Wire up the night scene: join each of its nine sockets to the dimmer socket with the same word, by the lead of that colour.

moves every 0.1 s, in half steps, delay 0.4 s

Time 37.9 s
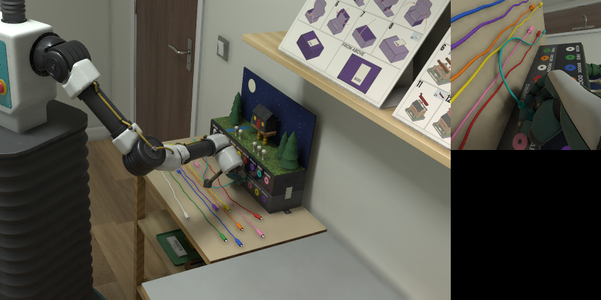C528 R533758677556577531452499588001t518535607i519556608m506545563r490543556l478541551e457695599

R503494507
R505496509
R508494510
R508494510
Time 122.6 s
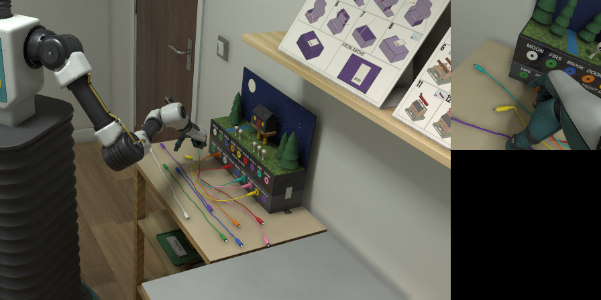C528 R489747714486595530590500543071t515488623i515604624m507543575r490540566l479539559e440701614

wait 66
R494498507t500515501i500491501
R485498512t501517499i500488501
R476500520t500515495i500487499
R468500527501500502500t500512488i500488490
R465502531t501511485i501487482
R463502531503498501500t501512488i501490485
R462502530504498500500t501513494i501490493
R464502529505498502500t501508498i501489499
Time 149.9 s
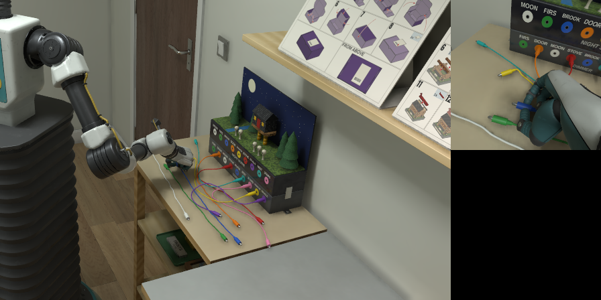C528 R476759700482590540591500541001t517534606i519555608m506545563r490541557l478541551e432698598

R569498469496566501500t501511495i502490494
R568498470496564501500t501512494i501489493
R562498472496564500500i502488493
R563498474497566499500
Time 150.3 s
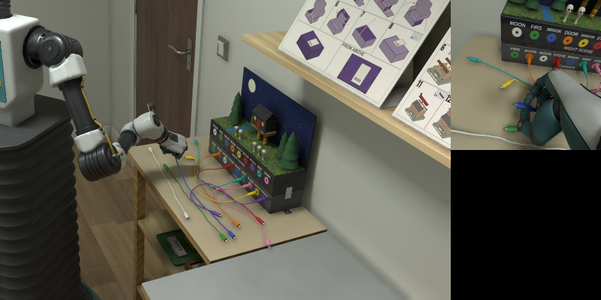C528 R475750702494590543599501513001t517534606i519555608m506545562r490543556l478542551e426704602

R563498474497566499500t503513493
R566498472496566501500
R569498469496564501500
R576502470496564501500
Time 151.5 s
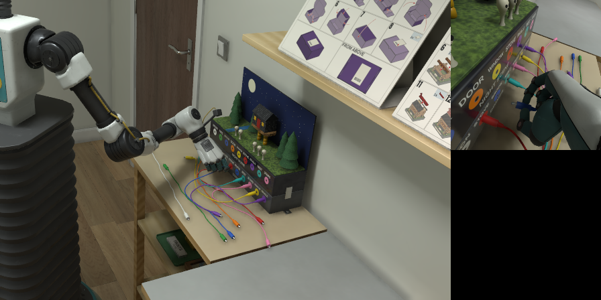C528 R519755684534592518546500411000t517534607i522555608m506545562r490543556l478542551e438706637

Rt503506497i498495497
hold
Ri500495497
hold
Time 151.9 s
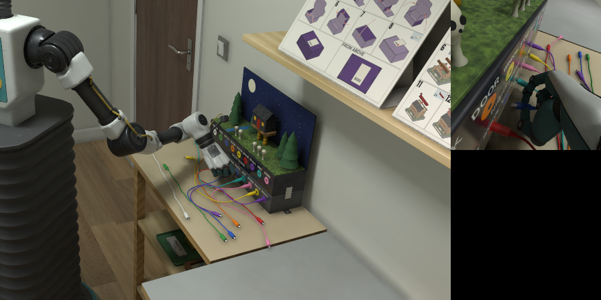C528 R524759685535592517546500411000t517535607i522555608m506545562r490543556l478542551e439706642

R497496499
hold
hold
R497496499
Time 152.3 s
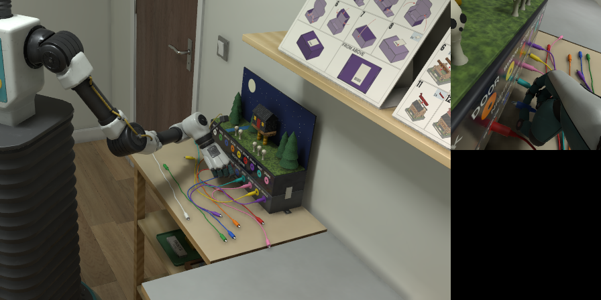C528 R524760685535592518546500411001t518534607i519555608m506545562r490543556l478542551e439706642

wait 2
R503496501501498497500
R507498502503496497500
R510498503
R510498503
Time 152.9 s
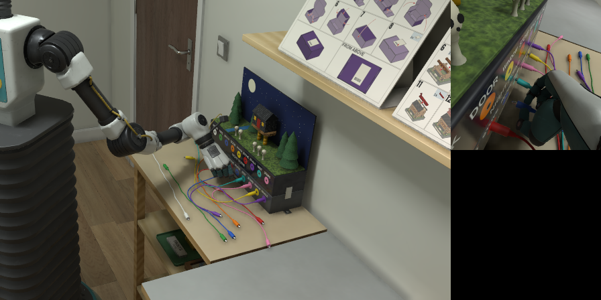C528 R524759685535592518546500411001t519534607i519555608m506545562r490543556l478542551e439706642

R508496505
R506496504
R503496503
R501496502t500506497
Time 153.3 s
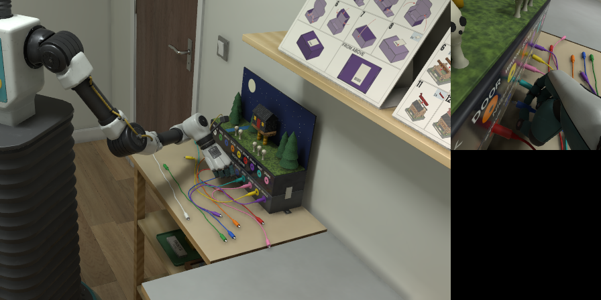C528 R525760685536591520547500412001t519534607i519555608m506545562r490543556l478542551e439706641

R501494502
hold
R501494502
R503494501
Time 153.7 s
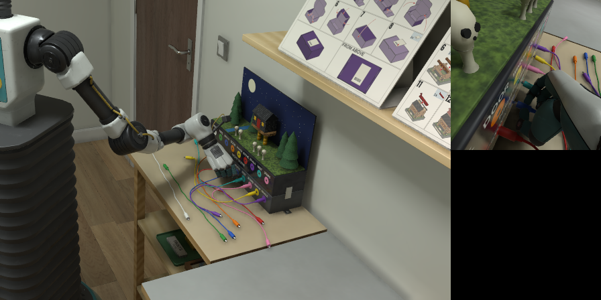C528 R527760686536591519547500412001t518534606i519555608m506545562r490543556l478542551e440705643

Ri501493496
R501496502t501508497i502492496
Rt501509496i502491495
Rt501510495i502490494
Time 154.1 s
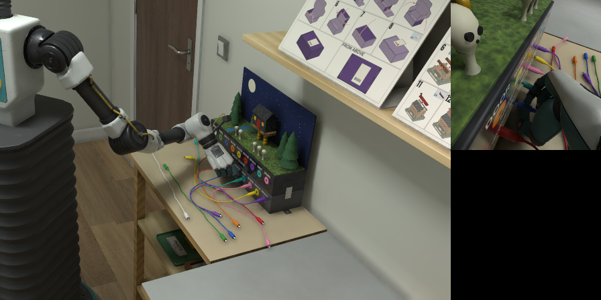C528 R527759686536591519547500412001t518534606i519555608m506545562r490543556l478542551e440705644

Rt502511495i502489493
Rt503519489i504482487m500500501r499500501l500500501
R500496504499504498500t505527480i507475478
R500496504500506500500t505529478i507473476
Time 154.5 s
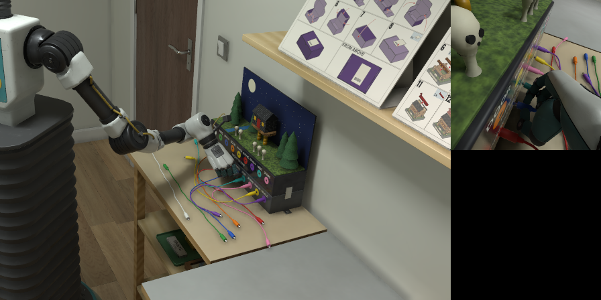C528 R527759686536591519547500412001t517535606i519555608m506545562r490543556l478542551e440705644

R501496504500506500500t505529478r500500499l501500500
R504494505
R507494508i507472475m500500499l500500499
R510492509
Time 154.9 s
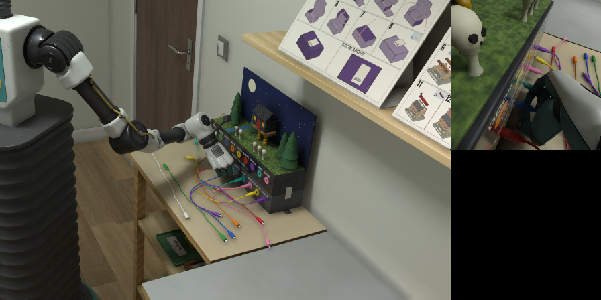C528 R527759686536591519546500411000t517535606i519555608m506545563r490543557l478542552e440705644

R511492511
R511490511
R513492510
hold
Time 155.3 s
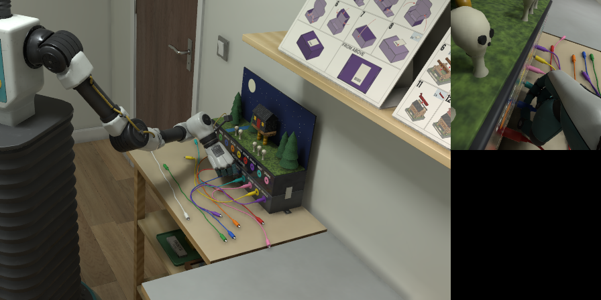C528 R528760687536592518544500410000t517536606i518556609m506545563r490543556l478542551e440704647

hold
hold
R501494504
R496496501500500500500t504522485i506476481
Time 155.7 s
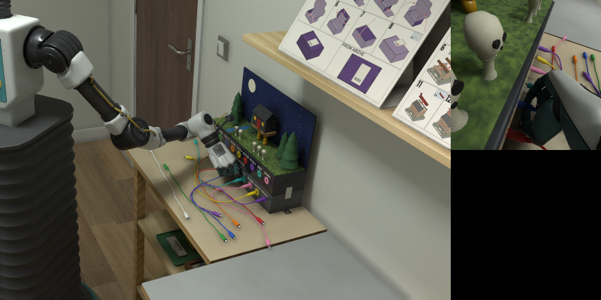C528 R529759688536592518544500410000t517537606i518557609m506545562r490543556l478542551e441704649

Rt501508496i502491495
R496496501t500499500i500501500
Rt500497500i500503500
Rt500495501i499505500
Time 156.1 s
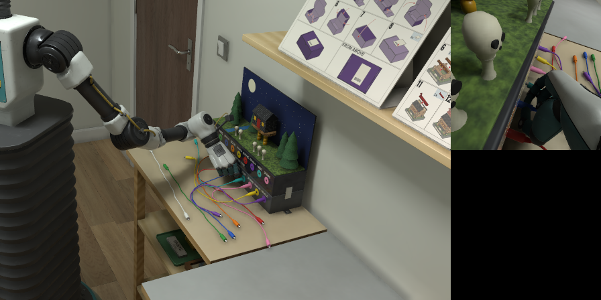C528 R529759688536591518544500410000t517537606i518557609m506545562r490543556l478542551e441704649

Rt500493500i499507499m500499505r500498504l501498504
Rt501495500m500498507r500499504l500499503
Ri500502499m500498508r500498507l501498506
R494494502t501496501i500499500m500500506l501500503
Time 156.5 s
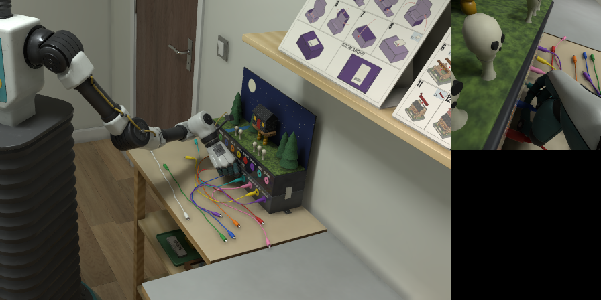C528 R529759688536592518544500410002t517534606i518559609m506545562r490543556l478542551e441704648

R489480500m500501504r500500503l500500503
R478460498500498500500t501493501i500501500m500501503r500500502l500500502
R456442502499488498500t500496501r500500502
R432434513500474500500t499500500r500500502
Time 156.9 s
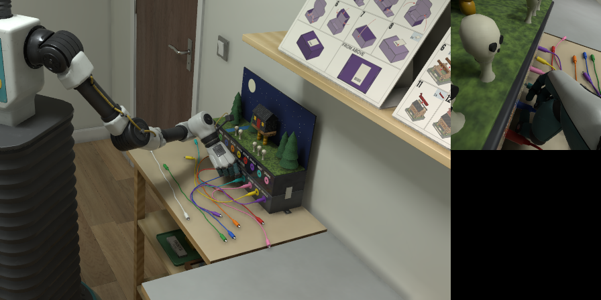C528 R529759687536592518544500410007t517532605i518565608m506543570r490541562l478539556e441704648

R420446527500458500500t499502500l501500501
R418464538502448499500r500500501
R425480540502450499500
R436484535502458499500
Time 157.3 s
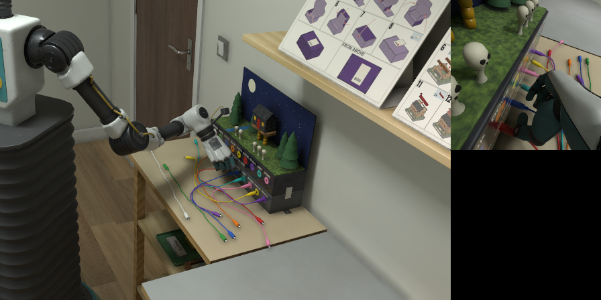C528 R523752688535591520549500413013t518526607i518565608m506544574r490540565l478539558e440705642

R454486526500472500500
R467490519500482500500
R481494512
hold
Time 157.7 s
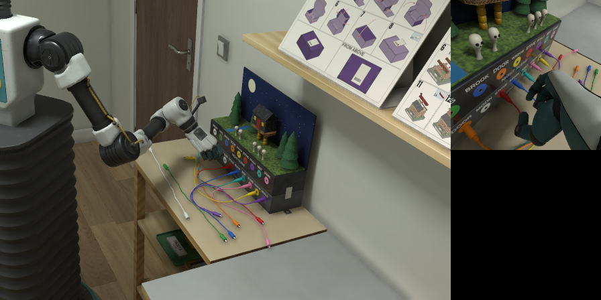C528 R508745695528591531574500432011t517528606i518565608m506544574r490540566l479539559e435708630

hold
hold
hold
B500500501
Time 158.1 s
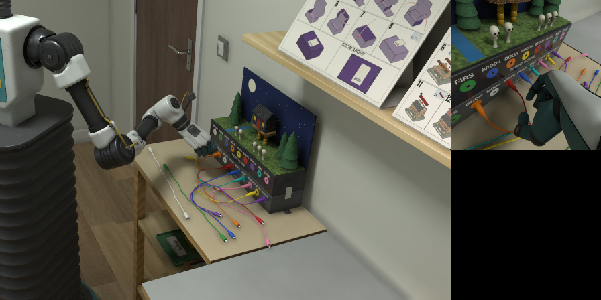C528 R502744699524591533581500441011t517528606i518565608m506544574r490540566l479539559e432709627

B500501511
B500502527
B499502538
B499502537
B499502523
hold
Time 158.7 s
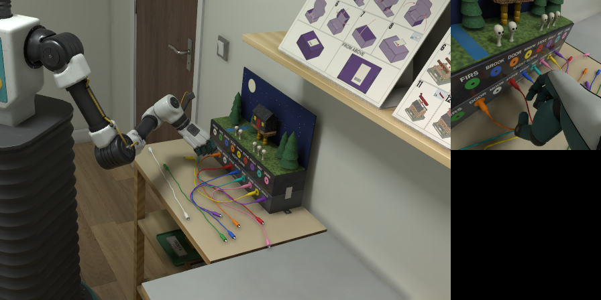C528 R501744702523591534582501442011t517528606i518565608m506544574r490540566l479539559e432709628

hold
hold
hold
hold
